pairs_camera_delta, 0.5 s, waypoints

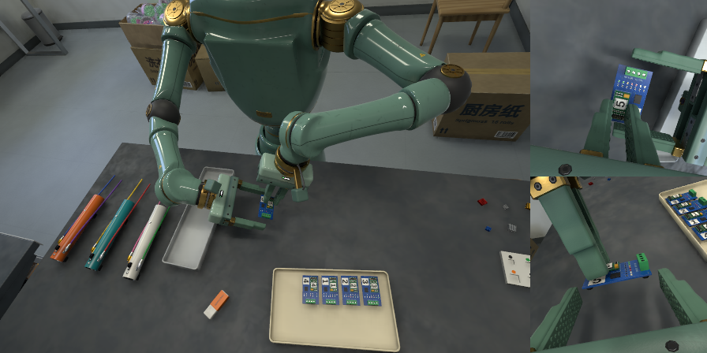R -7 79 688, 95 26 20, -11 83 -55, 82. L 16 52 671, -27 63 73, -96 -22 -16, 15. Camera 664, -17 -57 -80

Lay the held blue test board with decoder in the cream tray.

R: position x=-49 y=+0 z=+11 | L: position x=+22 y=+82 z=-55 rotation rx=-2.2 ry=+11.7 rz=-9.1 grip=-15
